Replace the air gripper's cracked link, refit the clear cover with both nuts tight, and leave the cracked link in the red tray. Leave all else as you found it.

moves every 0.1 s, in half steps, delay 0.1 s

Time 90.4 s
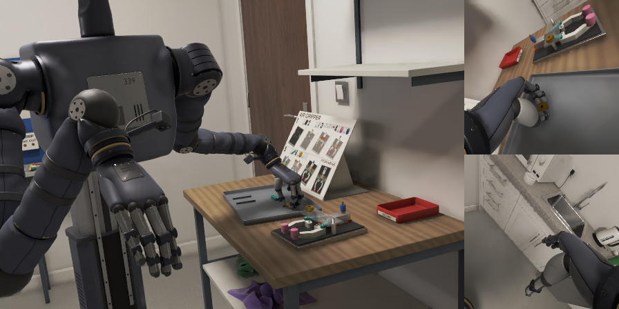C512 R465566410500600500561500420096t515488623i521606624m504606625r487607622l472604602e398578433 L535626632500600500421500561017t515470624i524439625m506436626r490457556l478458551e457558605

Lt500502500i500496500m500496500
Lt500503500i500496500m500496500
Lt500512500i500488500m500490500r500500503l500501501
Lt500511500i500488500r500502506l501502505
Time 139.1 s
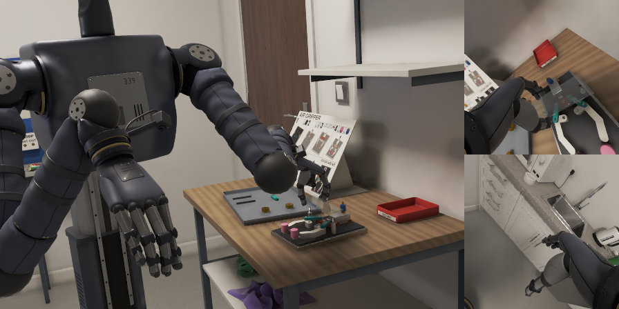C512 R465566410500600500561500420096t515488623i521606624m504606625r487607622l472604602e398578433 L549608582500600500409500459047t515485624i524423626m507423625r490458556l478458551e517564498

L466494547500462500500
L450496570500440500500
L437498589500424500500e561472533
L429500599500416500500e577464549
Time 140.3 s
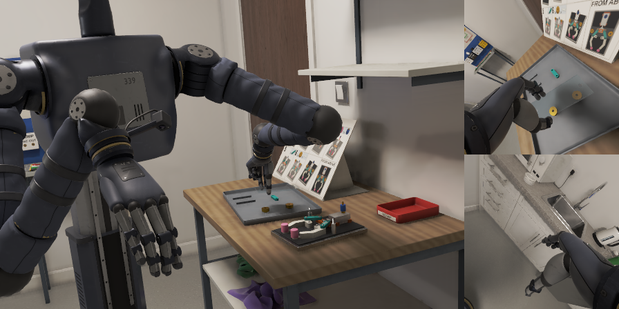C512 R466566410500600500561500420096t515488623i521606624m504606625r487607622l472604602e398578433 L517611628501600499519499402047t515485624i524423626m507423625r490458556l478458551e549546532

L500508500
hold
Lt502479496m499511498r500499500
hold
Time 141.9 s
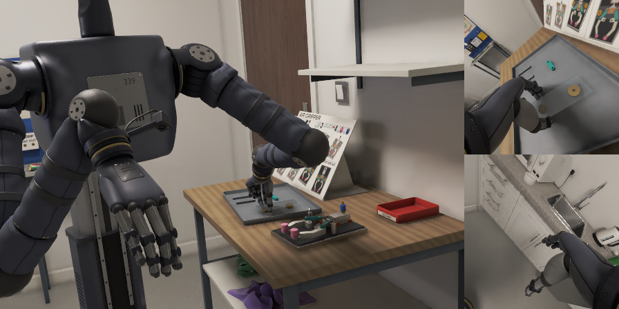C512 R465566410500600500561500420096t515488623i521606624m504606625r487607622l472604602e398578433 L517625628506600502523501403047t516485624i523423626m506423626r490457556l478458551e540559529

Lt501484498i500508499m500508498
Lt500495500i500503500m500503500
Lt500501500i500499500m500499500
Lt500502500i500498500m500498500
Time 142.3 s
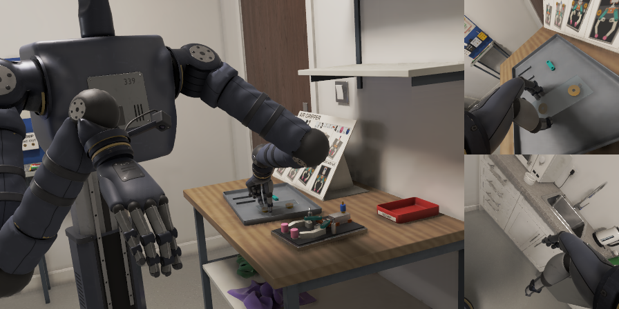C512 R465566410500600500561500420096t515488623i521606624m504606625r487607622l472604602e398578433 L517625628506600502523501403048t516486624i524423626m506423626r490457556l478458551e540559529

Lt500503500i500496500m500497500
Lt500503500i500496500m500496500
Lt500509500i500490500m500489500r500501502l501502502
Lt500507500m500491500r500502506l500501503
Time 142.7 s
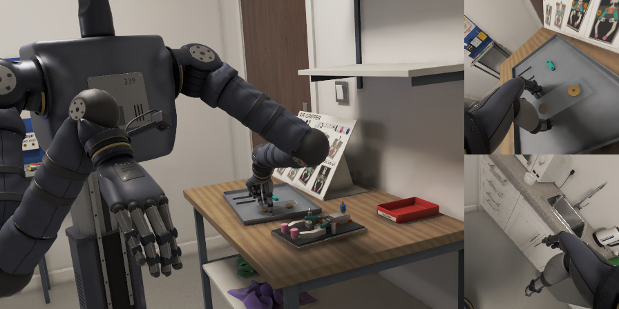C512 R465566410500600500561500420096t515488623i521606624m504606625r487607622l472604602e398578433 L517625628506600502523501403056t516489624i524418626m506418626r490457556l478458551e540559529

Lr500501504l501502506
Lr500501503
Lr500500502l500500503
Ll500500502
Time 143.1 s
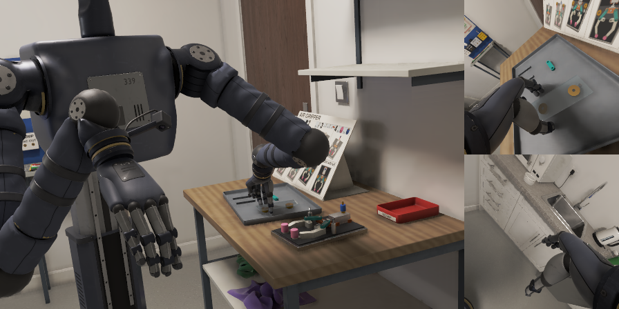C512 R465566410500600500561500420096t515488623i521606624m504606625r487607622l472604602e398578433 L517625628506600502523501403070t515496624i524411626m506411626r490459562l478460557e540559529

L500498500r500500502l500500502
L500490500r500500502
L500480500r500500502
L500468500r500500502
L500458500
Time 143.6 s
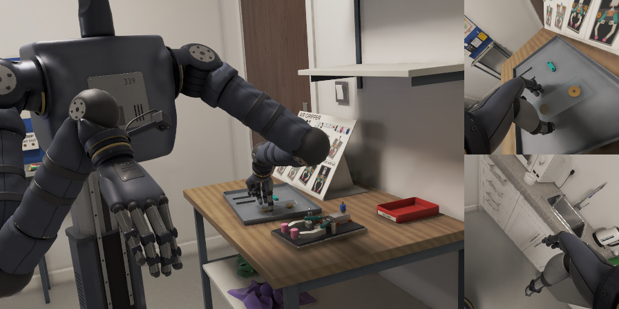C512 R465566410500600500561500420096t515488623i521606624m504606625r487607622l472604602e398578433 L517623628506600502523501403070t515496624i524411626m506411626r490459564l478461559e541558529

L500454500r500501501
L500456500
L500474500
L500492500
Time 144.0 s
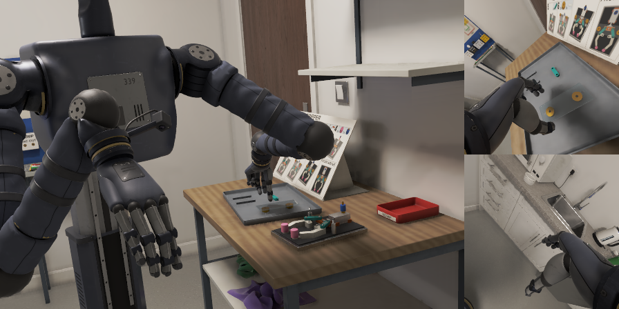C512 R465566410500600500561500420096t515488623i521606624m504606625r487607622l472604602e398578433 L517614628506600502523501403070t515496624i524411626m506411626r490460566l478461559e543554529

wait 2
Lm500501499
Lt500504500i498495500m499512497
Lt500510500i495489500m499535480
Lt500514499i493486498m500541462
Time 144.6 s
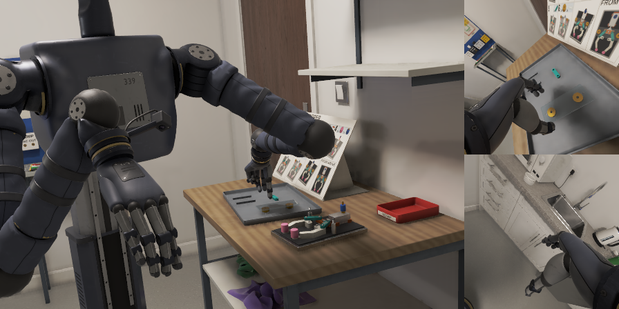C512 R465566410500600500561500420096t515488623i521606624m504606625r487607622l472604602e398578433 L517613628506600502523501403070t515497624i523409626m506414625r490460566l478461559e544554529

Lt500512499i494490498m501529459
Li496495498
hold
Lm500501494
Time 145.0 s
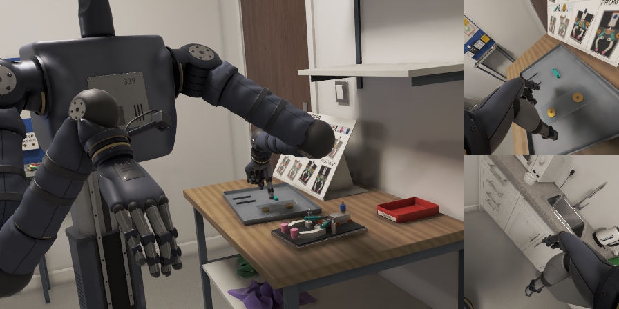C512 R465566410500600500561500420096t515488623i521606624m504606625r487607622l472604602e398578433 L517613628506600502523501403071t515511623i516395624m506456581r490460566l478461559e544554529

Lm500500495
hold
hold
hold
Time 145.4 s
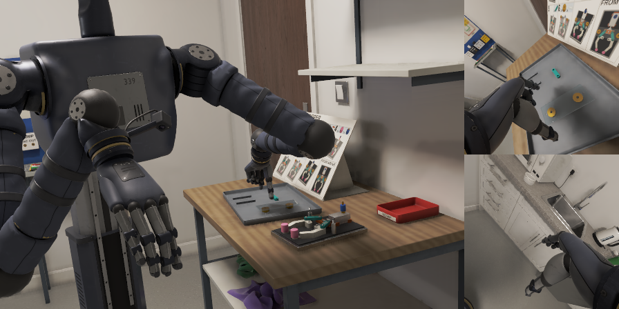C512 R465566410500600500561500420096t515488623i521606624m504606625r487607622l472604602e398578433 L517613628506600502523501403071t516512623i515394623m506456574r490460566l478461559e544554529

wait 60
L500498500e476530490
Le449558479
Le438566479
L500500500e432564485
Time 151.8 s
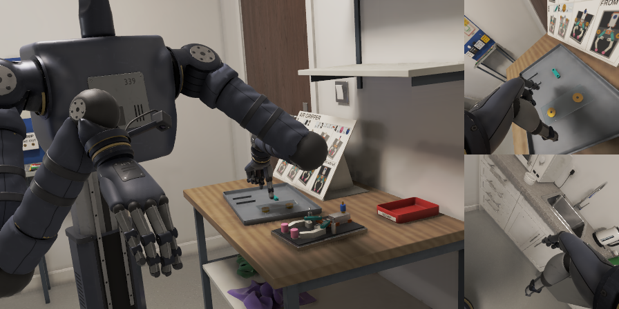C512 R466566410500600500561500420096t515488623i521606624m504606625r487607622l472604602e398578433 L517613628505600502523501403071t516512623i515394623m506456574r490460566l478461559e539560526

Le427564489
Le432554495
hold
hold
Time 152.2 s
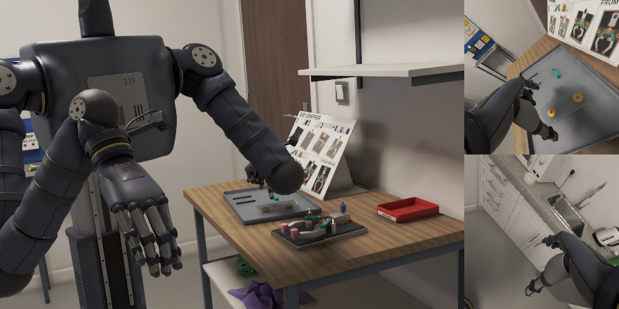C512 R465566410500600500561500420096t515488623i521606624m504606625r487607622l472604602e398578433 L517613628505600502523501403071t516512623i515394623m506456574r490460566l478461559e523574524

hold
hold
hold
L501480497500504500500
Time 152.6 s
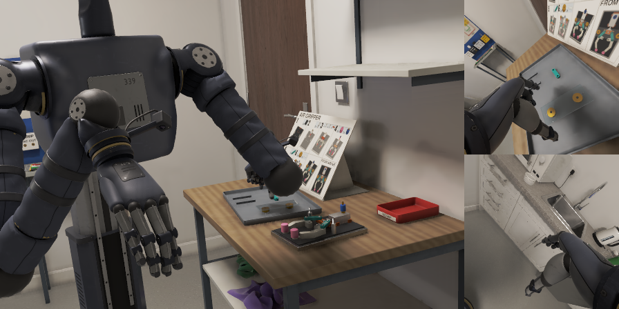C512 R466566410500600500561500420096t515488623i521606624m504606625r487607622l472604602e398578433 L517613628506600502523501403071t516512623i515394623m506456574r490460566l478461559e523573524

L507464488500514500500t500491502i500510502
L526472463500544500500t500484501i500518498
L544490436498574501500t500484498i500517496e416536458
L552498419499592503500t499489493i500514487e391542460
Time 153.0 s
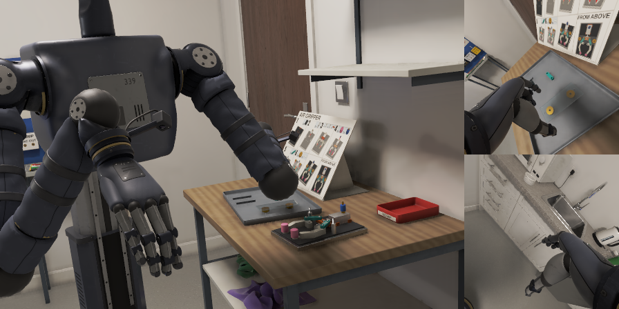C512 R466566410500600500561500420096t515488623i521606624m504606625r487607622l472604602e398578433 L521608622506600500501500400052t516500624i515410624m506456574r490460566l478461559e520575522

L556500411501600502500t500489486i501512485e397536473
L558502410500604500500t500490485i501510489e448514477
L560504411498606501500t501488489i501509495e492496484
L562502413501604502500t501488495i501506499e512492492
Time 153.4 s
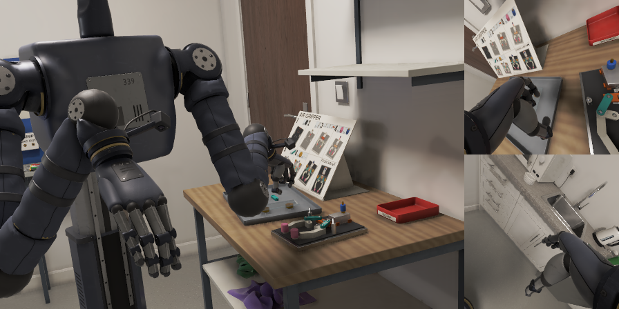C512 R465566409500600500561500420096t515488623i521606624m504606625r487607622l472604602e398578433 L532607603503600498433500426029t516485609i516425608m506456574r490460566l478461559e502581514

L560502411503604501500t501490499i501505500e502502503
L560500411502604499500t500498500i500504500e482514520
L558500410500604500500t500501500e472520533
L557500413500602500500i500501500e474522544
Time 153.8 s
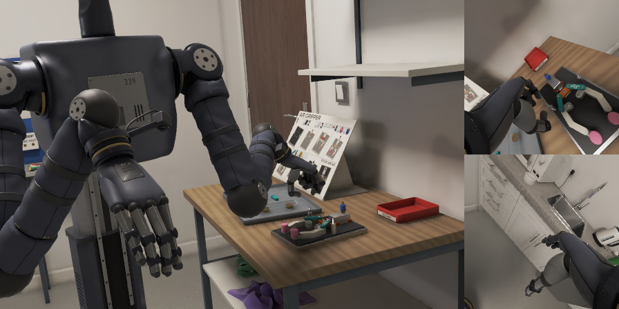C512 R465566409500600500561500420096t515488623i521606624m504606625r487607622l472604602e398578433 L547607582500600499400500504017t517476607i517432608m506456574r490460566l478461559e499583516

L554504420500594500500i500501500e478522549
L538516443500566500500t500497499i500504499m500500499r500500499
L519526468499536498500t501497500i500501500m499500500r499500500
L507520486499516498500t501496499i501503499m500500499
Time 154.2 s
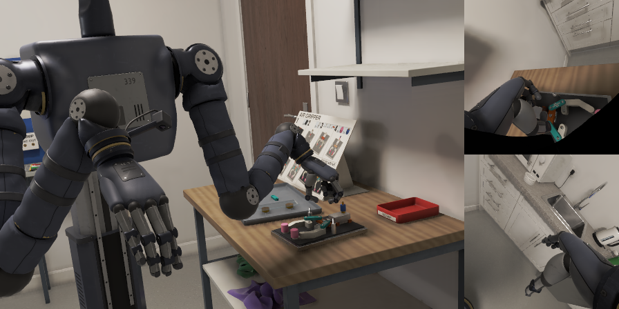C512 R466566410500600500561500420096t515488623i521606624m504606625r487607622l472604602e398578433 L555610570499600500413499550015t517475606i517434607m506456574r490460565l478461559e496585523

Lt501499500i500498500m500500501r500500501
hold
hold
hold
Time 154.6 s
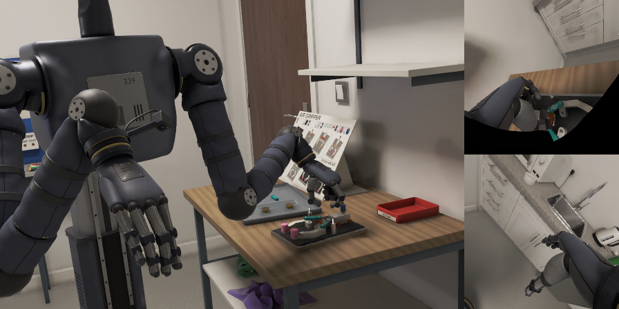C512 R465566410500600500561500420096t515488623i521606624m504606625r487607622l472604602e398578433 L555611569500600500416500554014t518474606i518433607m506457574r490460566l478461559e495586524

hold
L500500500
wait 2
L501520502t500499500i500501500m500500499e508496490
L501540502t500496499i500503499m500500498r500500498l501500499e514492478
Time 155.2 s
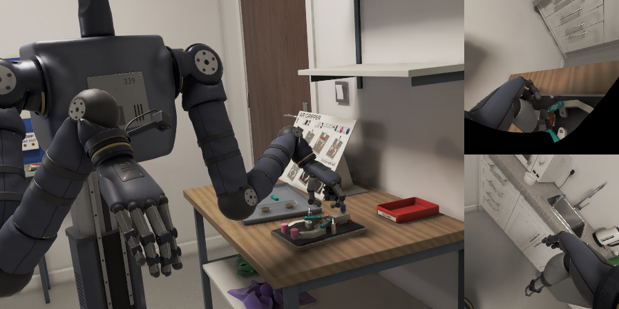C512 R465566410500600500561500420096t515488623i521606624m504606625r487607622l472604602e398578433 L555613569500600500415500553014t518474606i518433607m506457574r490460566l478461559e495586523

L500546500t500499500i500501500m500500499r500499500l501500500e516488477
L499544498t500497499i500503499m500500499r500500499l500500499e515488480
L498536501t500497501i501504501m500500501r500500501l500500501e508494487
L498526501
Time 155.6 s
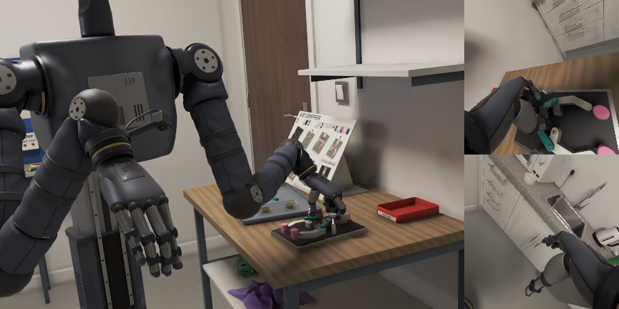C512 R466566410500600500561500420096t515488623i521606624m504606625r487607622l472604602e398578433 L555622569500600500415500553009t518470606i518436607m506457573r490460565l479461559e498584519

Lt499497501i500504501
Lt500497500i500505500
L500500500i500505500
Lt500497500i500505500
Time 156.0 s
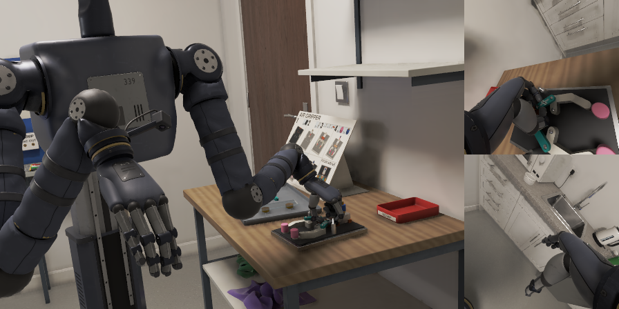C512 R465566410500600500561500420096t515488623i521606624m504606625r487607622l472604602e398578433 L555624569500600500415500553004t517467607i518440608m506457574r490460566l479461560e498584518

Lt500500499i500502499
Lt501498497i501503497m500500498r500500498l500500498
Lt501495496i501505496m500500497r500500497
Lm500500497r500500497l501500497
Lt500495498i501507497m500500497r500500497
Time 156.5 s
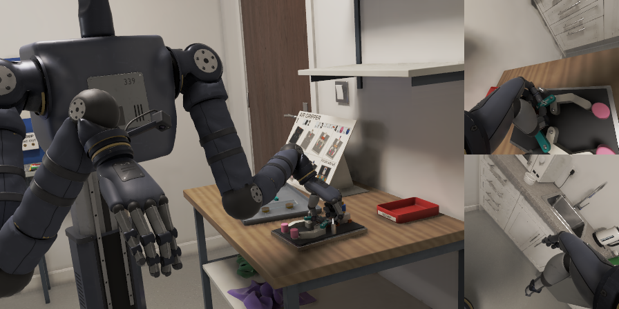C512 R465566410500600500561500420096t515488623i521606624m504606625r487607622l472604602e398578433 L555624569500600500415500553003t518466606i518441607m506457572r490460564l479461558e498584518

Lm500500497r500500497l501499498
L500498500m500500497r500500497l500500498
L500492500m500500497r500500497l500500498
L500486500
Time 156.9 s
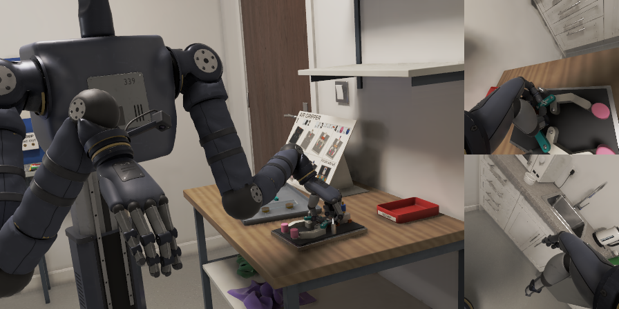C512 R465566410500600500561500420096t515488623i521606624m504606625r487607622l472604602e398578433 L555624569500600500415500553002t518467606i518442608m506457568r490460561l479460555e498584518

L500484500m500500497r500499497l500499498
L500482500
L500476500
L500474500m500499498r499499499l500499498
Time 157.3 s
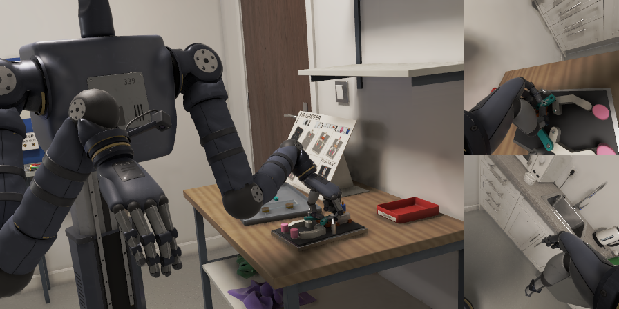C512 R465566410500600500561500420096t515488623i521606624m504606625r487607622l472604602e398578433 L555621569500600500415500553002t518467606i518442608m506456565r490459558l479459553e498584518

L500482500
hold
Lm500499499r500499499
hold
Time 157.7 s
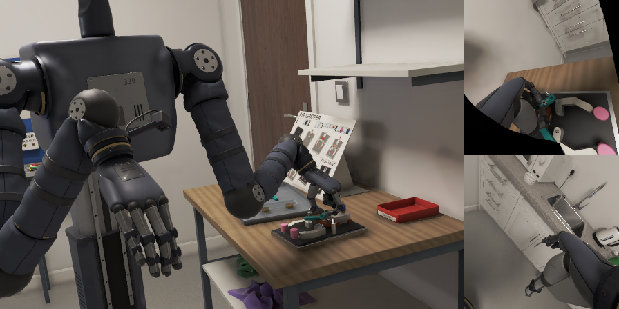C512 R465566410500600500561500420096t515488623i521606624m504606625r487607622l472604602e398578433 L555617569500600500415500553003t518467606i518442608m506455563r490458556l478458551e499584519

L500498500500498500500
L501488502500478500500e517484472
L501478502500454500500e545458434
L506468501500432500500e567428406
L516466506500420500500e583404401
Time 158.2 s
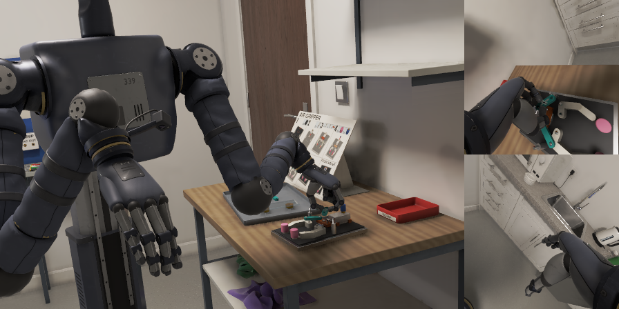C512 R465566410500600500561500420096t515488623i521606624m504606625r487607622l472604602e398578433 L556614569500600500405501532003t518467606i518442608m506455562r490458556l478458551e503579512

L548478521500426500500e583408437
L581492537499438503500e574430477
L602498547501444502500e569442499
L608498550503444501500e569442509
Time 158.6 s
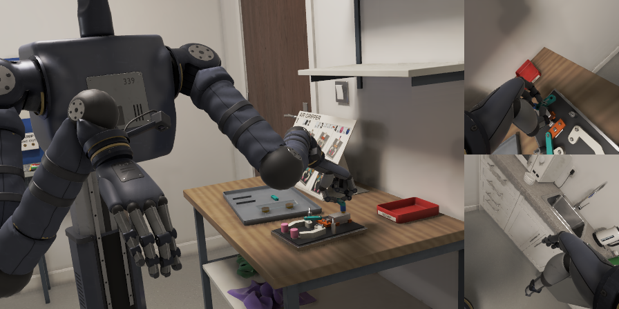C512 R465566410500600500561500420096t515488623i521606624m504606625r487607622l472604602e398578433 L571610576500600499403500476003t518467606i518442608m506455562r490458556l478458551e524559499

L610498549503444501500e569440516
L611498546503444501500e564446527
L609498547503444501500e562446538
L607498548502446499500e566436547
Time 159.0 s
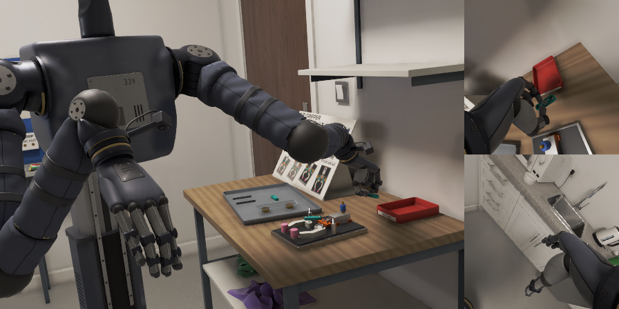C512 R465566409500600500561500420096t515488623i521606624m504606625r487607622l472604602e398578433 L592610584499600499418499443003t518467606i518442608m506455562r490458556l478458551e535549502

L601498545502450499500e561436555
L592498539502456499500e547458562
L584500535503460498500
L572510531503464498500
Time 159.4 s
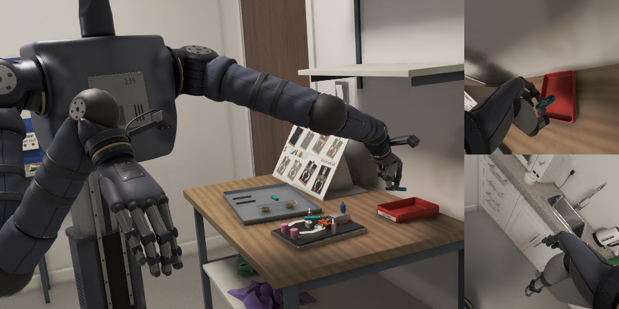C512 R466566410500600500561500420096t515488623i521606624m504606625r487607622l472604602e398578433 L612610593500600498443498418003t518466606i518442608m506455562r490458556l478458551e548537514

L553522525502474499500
L528532513502486499500
L511530505
L500516500
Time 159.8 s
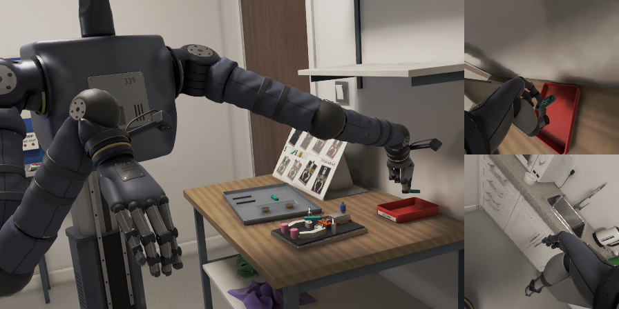C512 R466566410500600500561500420096t515488623i521606624m504606625r487607622l472604602e398578433 L622616597500600500457500410003t518466606i518442608m506455562r490458556l478458551e550544529

hold
hold
Lt499495498r500499499
hold
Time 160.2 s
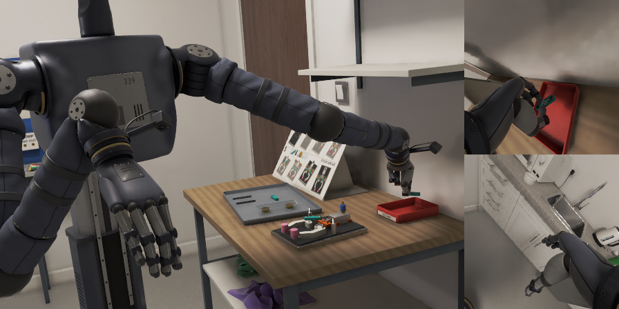C512 R465566409500600500561500420096t515488623i521606624m504606625r487607622l472604602e398578433 L622617597500600500457500410003t518467606i518442608m506455562r490458556l478458551e549544529

L500500500500498500500
hold
L500498500
hold
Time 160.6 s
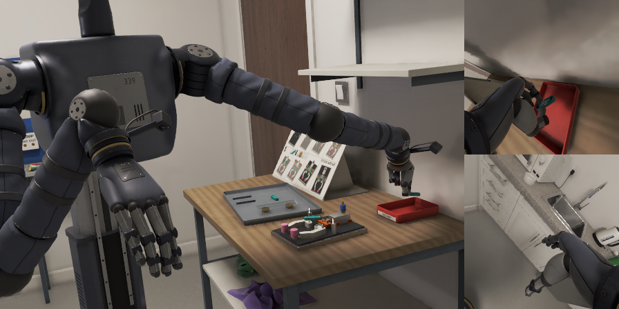C512 R465566410500600500561500420096t515488623i521606624m504606625r487607622l472604602e398578433 L622617597500600500458500409003t517466606i518442608m506455562r490457556l478458551e549544529

hold
L498518504501500497500
L497534507503500493500
L499542506
L499542503
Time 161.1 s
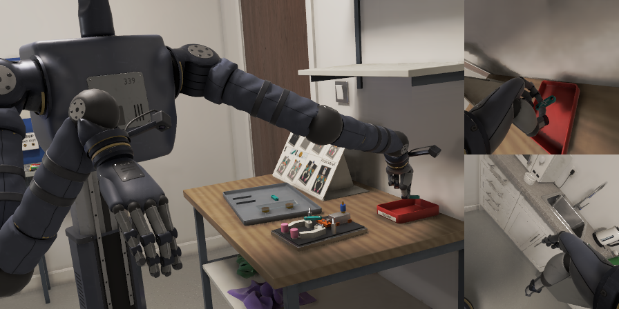C512 R465566410500600500561500420096t515488623i521606624m504606625r487607622l472604602e398578433 L621621598503600501458502409003t517466606i518442608m506455562r490457556l478458551e548548531

L499540503502500499500
L498536501
L499528498
L499518498
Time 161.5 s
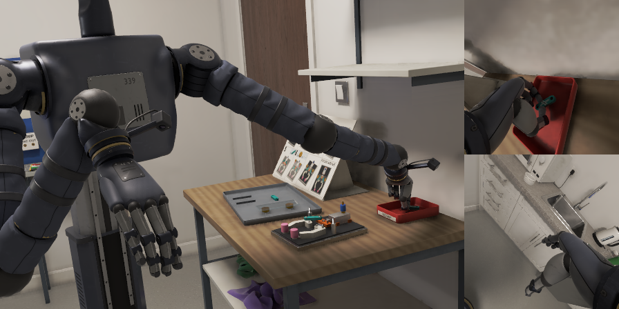C512 R466566410500600500561500420096t515488623i521606624m504606625r487607622l472604602e398578433 L621629598503600502458503410003t517467606i518442608m506455562r490457556l478458551e546552535

hold
hold
hold
L500500500t500498499i501504498
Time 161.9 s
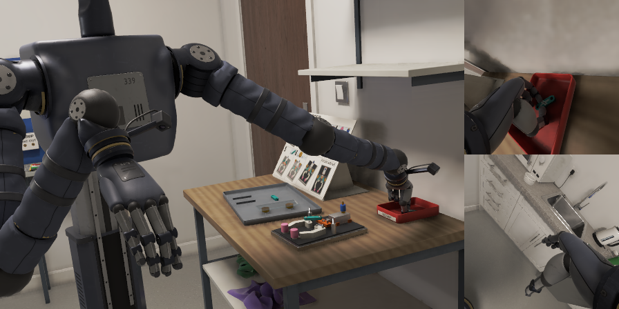C512 R465566410500600500561500420096t515488623i521606624m504606625r487607622l472604602e398578433 L621631598503600502458503409003t517467606i518442608m506455562r490457556l478458551e545553537

Lt500499500i500501500
Lt500502500i500498500
Lt500503500i500497500
Lt500505501i500496500
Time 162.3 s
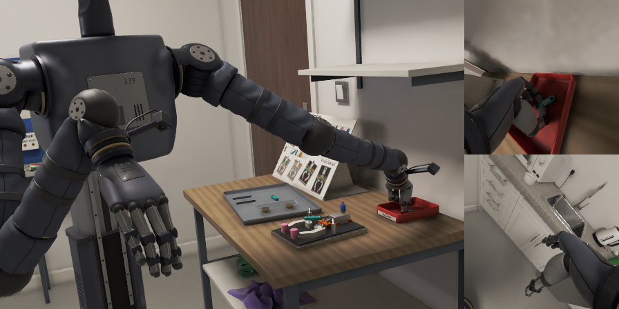C512 R465566410500600500561500420096t515488623i521606624m504606625r487607622l472604602e398578433 L621631598503600502458503410005t517468606i518440608m506455562r490457556l478458551e545553537

Lt500506500i499493500m500501503r500501502l500501501
Lt500503500m500501506r500502506l501503503
Li499497499r500501504l501502505
Lm500500506r500503504
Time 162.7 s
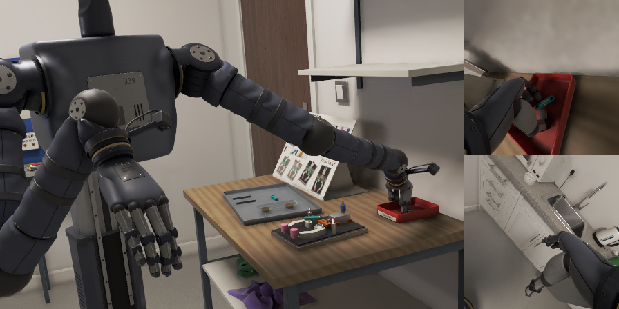C512 R465566410500600500561500420096t515488623i521606624m504606625r487607622l472604602e398578433 L621631598503600502458503410014t517473607i517433608m506456567r490459559l479461553e545553537

Lm500500506r500501505l500500502
Lm500501505l500500502
Lr500499504
Ll500500502
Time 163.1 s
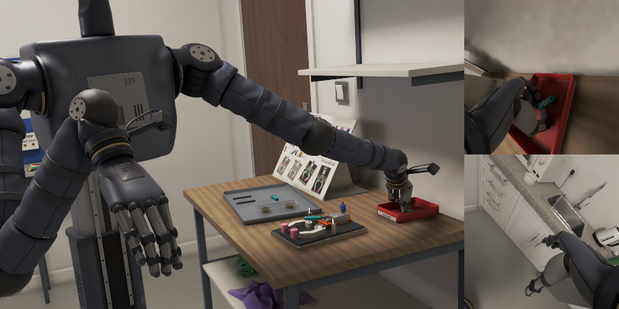C512 R465566410500600500561500420096t515488623i521606624m504606625r487607622l472604602e398578433 L621631598503600502458503410013t517473607i517433607m506456573r490460564l479461556e545553537

hold
Ll500500502
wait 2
L500492500
L500482500
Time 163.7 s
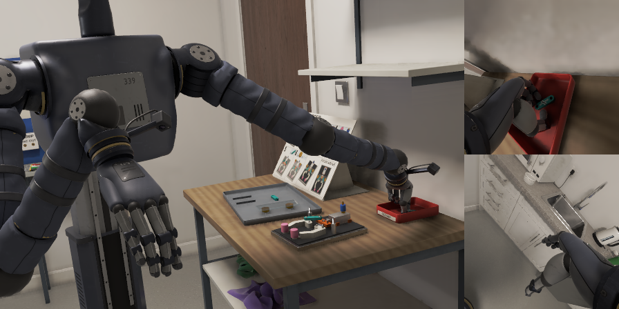C512 R465566410500600500561500420096t515488623i521606624m504606625r487607622l472604602e398578433 L621631598503600502458503410013t517473607i517433607m506457574r490460566l478461559e545553537

L500464500e514474474
L498446501
L495430503500502500500
L487424509500504500500t500501500i500499500
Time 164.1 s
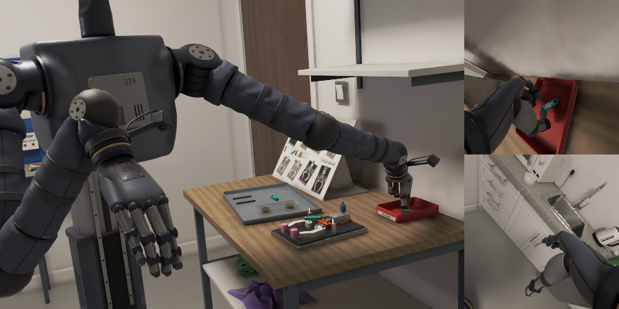C512 R466566410500600500561500420096t515488623i521606624m504606625r487607622l472604602e398578433 L621624598504600501458503410013t517473607i517433607m506457574r490460566l478461559e547549532

L462434526500510500500
L435456544499516503500
L414478558499522503500
L405494567499524503500
